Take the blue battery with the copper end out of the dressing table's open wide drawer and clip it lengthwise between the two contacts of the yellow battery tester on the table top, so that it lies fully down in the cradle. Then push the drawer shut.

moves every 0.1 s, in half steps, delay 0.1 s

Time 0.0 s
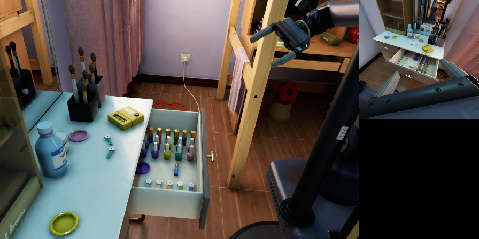C533 R567571462416550479459467585110e627514395

hold
R496504496
R485514490500498498500
R465530476499492490500
R445550462496482480488
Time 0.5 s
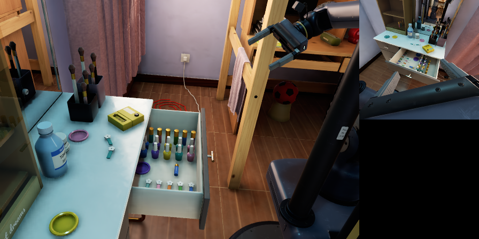C533 R563575459418553477456468584110e627514396

R434564453497470470500
R430574447500460462486
R430576445506456459500
R430574447510454461487
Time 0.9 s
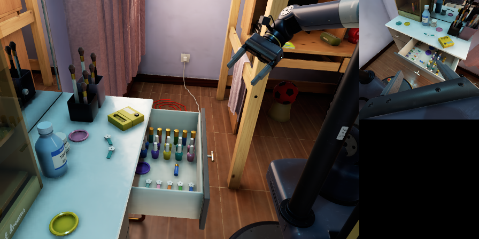C533 R547590448444571458428484568087e621514408

R430574449516450462500
R430576451520446466487
R431576455525444473500
R431578457528442477487
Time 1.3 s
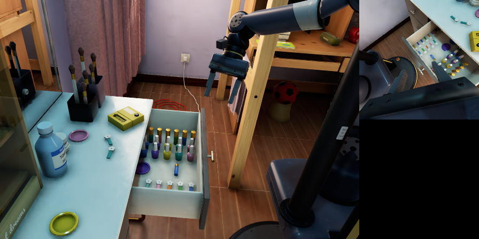C533 R531608438484588455405499532065e602519418

R433580461524452483500
R436584463515468490487
R438592467508482497500
R444598470504494502495
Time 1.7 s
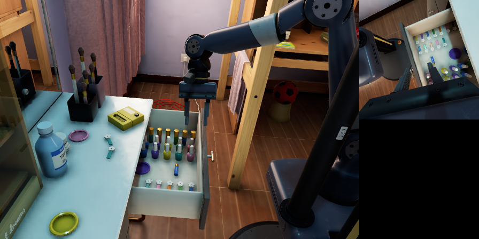C533 R516627429504594465400506506044e581529420

R455602475
R464606480
R474600487
R485586492
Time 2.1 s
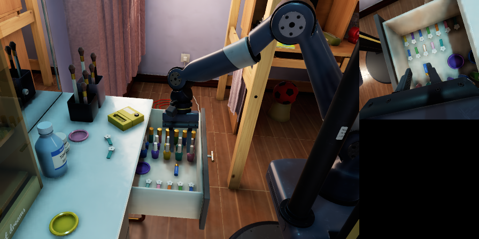C533 R507650424503594466400505505041e566540422

R493570495
R500558498500502500500
R502542500
R502528502
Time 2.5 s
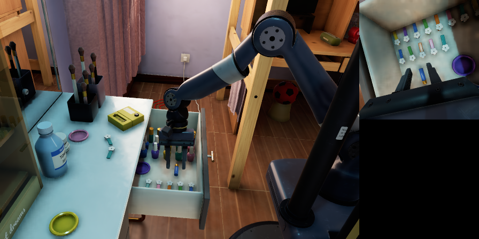C533 R506663424503594466400506506041e560547424

R502514502
R502504500
hold
hold
hold
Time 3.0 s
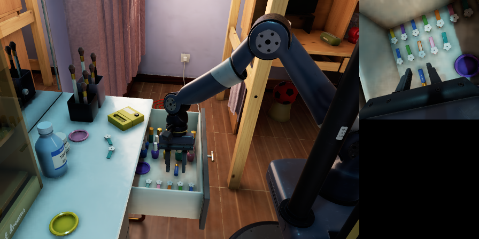C533 R506665424503594466400505506041e559548424

hold
hold
R502498500
hold
R502498500
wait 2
R502498500500500500488
R502502502
R502508504
R505510506
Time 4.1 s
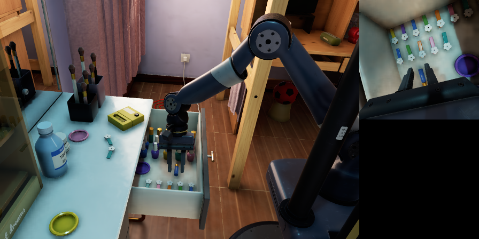C533 R506666424503594466400506506029e559549424

R505508506
R503508506
R502510504
R502510502
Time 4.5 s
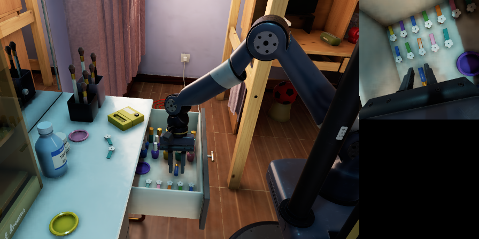C533 R507668425503594466400506506029e558550426

R502510500
R502510500
R502510498
R502510500
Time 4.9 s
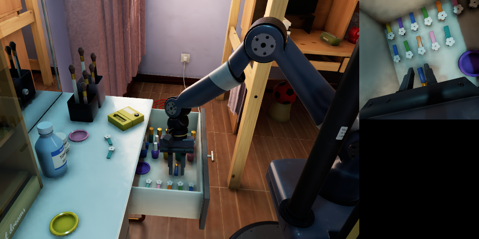C533 R507671425503594466400506506029e557551426

R502498500
hold
hold
hold
hold
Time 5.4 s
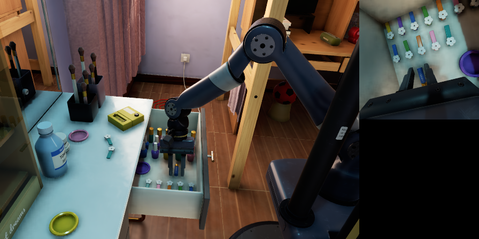C533 R507671425503594466400506506029e557551426

hold
R500496500
R500494500500498500472
hold
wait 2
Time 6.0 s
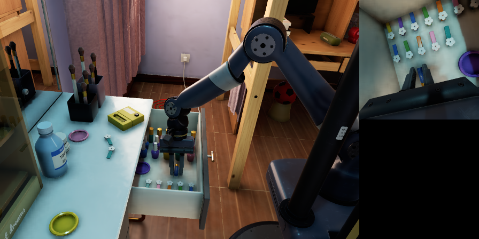C533 R507670425504594466400506505014e557551426

hold
hold
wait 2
R500484500
R500464500500500502500
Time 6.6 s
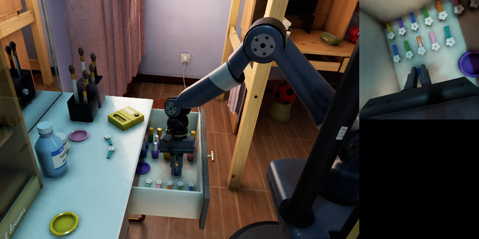C533 R507669425504594466400506505012e558550426

R498432502500498504500
R498410502503490508500
R498406502513470525500
R498420502521450540500
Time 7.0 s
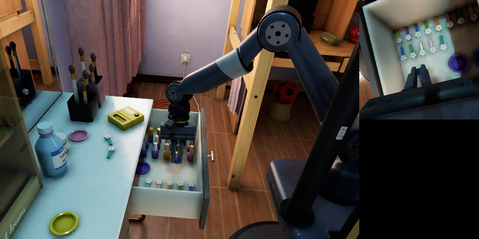C533 R506652426498595470400496494012e567539422

R498436502527440543500
R498448502533438543500
R496454504536438538500
R495454507538438534500
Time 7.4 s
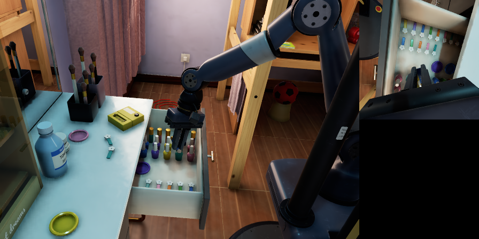C533 R505639427477597488419474447012e580527414

R489456507539436528500
R485458510541434524500
R481464512540432518500
R477468515540430512500
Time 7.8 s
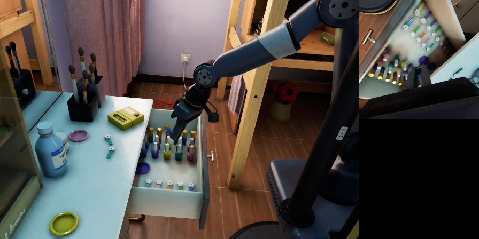C533 R502630429462593502461486409012e588523410

R474472517539430508500
R470474517541430506500
R468478520540430502500
R466484520538428498500
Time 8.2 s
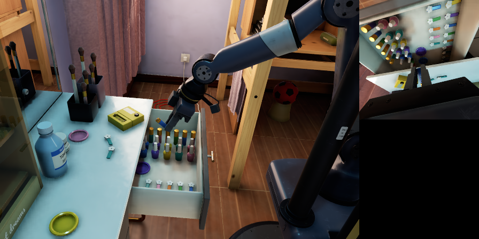C533 R495625432457590508514516402012e588523410

R464486522538428496500
R462490524538428494500
R458492525538426494500
R456496525538426494500
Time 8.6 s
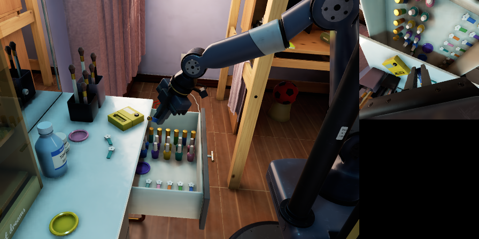C533 R486623438456589510563538432012e582526412

R455496527538428494500
R455498527537428492500
R455498527537428492500
R455498527540428494500
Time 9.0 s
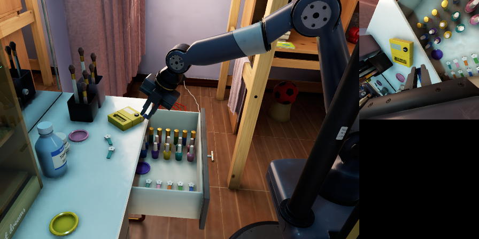C533 R476622444456589511588545488012e574531415

R457498527542430495500
R455498527544430497500
R451498530544432497500
R443502532546436497500
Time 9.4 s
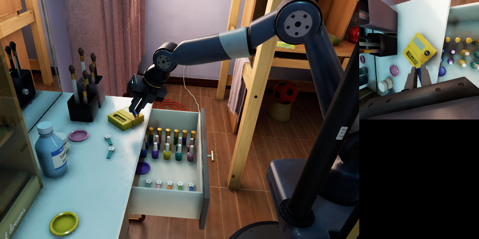C533 R465622450453586517581535548012e568537418

R438508537536450498500
R438512537526466499500
R455510527514484500500
R477506513
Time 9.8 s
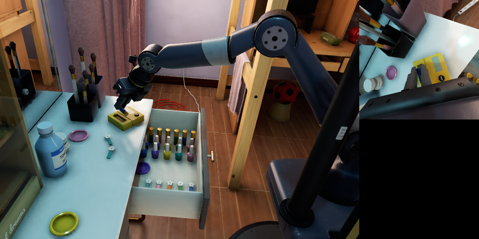C533 R453625457449584521565521573012e559547421

R494502505500500500500
hold
hold
R502498498
R500502496
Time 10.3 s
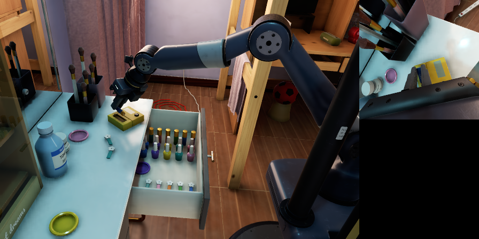C533 R452625458449584521565521573012e558548421

R500506496500498500500
R500508496
R500508496
R499510494
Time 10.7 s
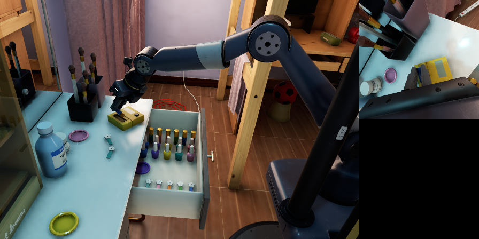C533 R451627457449584521564521574012e557549421

R500510496500498500500
R500508498
R502506498
R506506495
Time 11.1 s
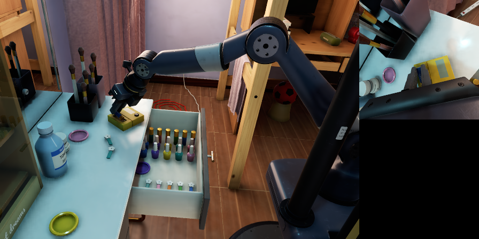C533 R451630456449584520563521575012e557550421

R508506495
R504506498
R500498500
hold
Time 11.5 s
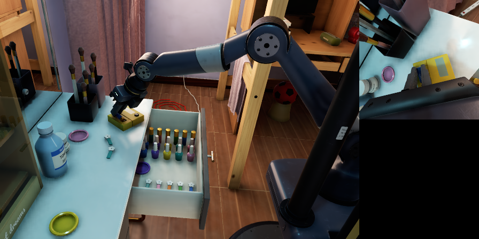C533 R452630456449584520563521575012e557549421

hold
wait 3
R504496500
R504494500500500500510
R502494500500500500505
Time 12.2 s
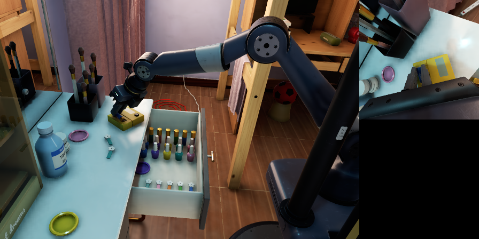C533 R452630456449584520563521575018e557549421

hold
R502492500
R502486500500500502505
R502480500
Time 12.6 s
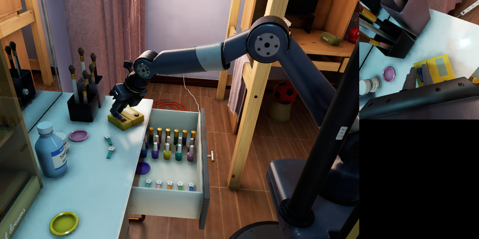C533 R452628456449583520563521575021e558549421

R502482500
R502488500
R502494500
hold
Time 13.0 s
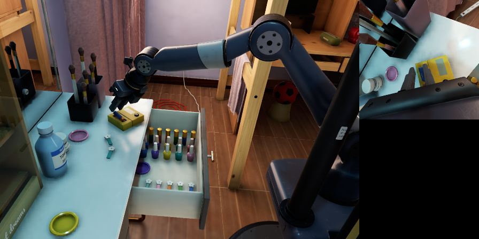C533 R452626456449583520563521575022e558548421

hold
R496500498500500500478
R490500499
R490502497
R492504499
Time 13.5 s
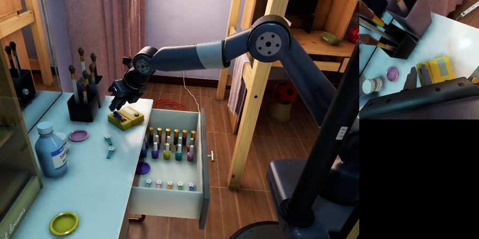C533 R450626456449583520563521575005e557549421

R498508498
R500510500
R502514500
R504518500
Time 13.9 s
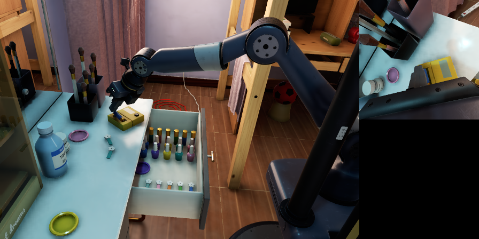C533 R449627456448583520563521575000e556550421

R504524500
R504532500
R504538500
R506542499
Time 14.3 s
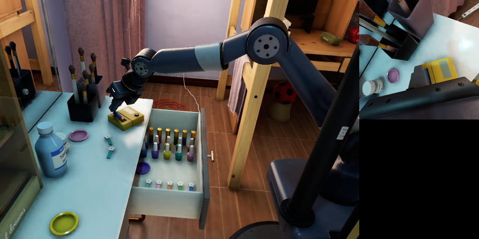C533 R449627456447582521563522575000e556550421

R506544499
hold
hold
R506534499
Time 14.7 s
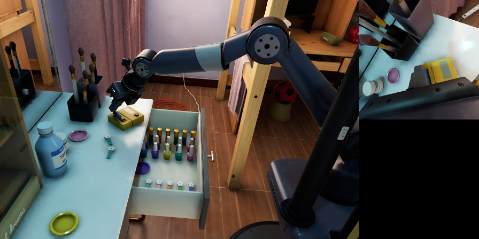C533 R449627456446581522563522575000e556550421

R506524499
R504516498
R504510498
R506508497
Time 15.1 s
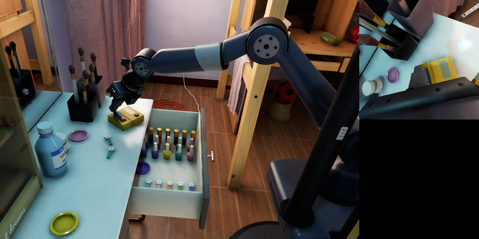C533 R449627456448583521563521575000e557550421

R508508497
hold
R504500498
hold
